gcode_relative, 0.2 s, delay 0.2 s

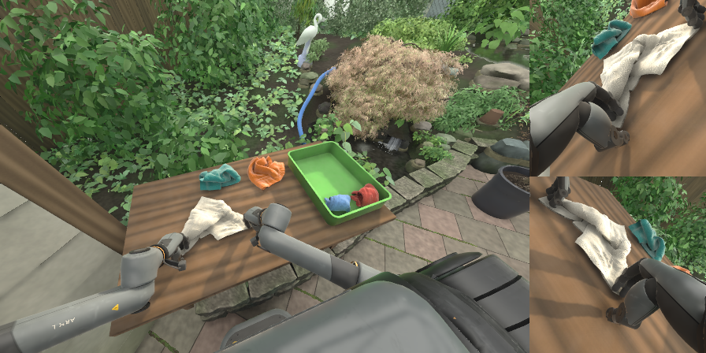R 449 -95 19, -3 0 -100, 92 38 -3, 30, tips 17 23 123, 26 70 124, 6 70 125, -15 70 121. L 444 179 19, -3 1 -100, -97 24 3, 29, tips 17 -23 124, 26 -69 125, 6 -69 124, -15 -70 121. Base. Camera 124 -26 681, 64 -23 -73, -33 -94 0

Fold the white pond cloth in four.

T1 G91 G1 X0.4 Y-1.7 Z-0.1
T1 M100 (index) 0.1 -0.6 1.0
T2 G91 G1 X0.3 Y0.8 Z-0.3 A0.0 B0.0 C0.0 S29.9
